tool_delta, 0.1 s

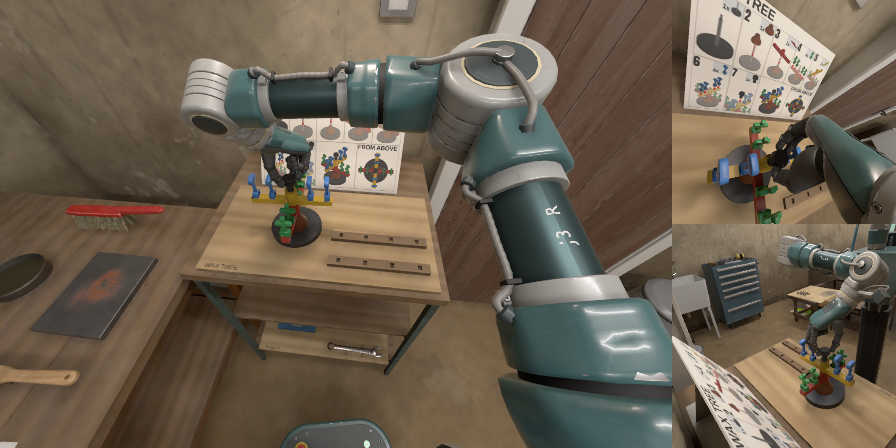R -102 335 428, 0 100 0, 66 0 75, 24, tips 15 27 124, 24 66 126, 6 66 125, -10 40 60, -21 39 54. Camera 1375, 0 75 66, 100 0 0

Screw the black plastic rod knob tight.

R499500499500500459502t501499500i500502500m500502500r500500501l500500501
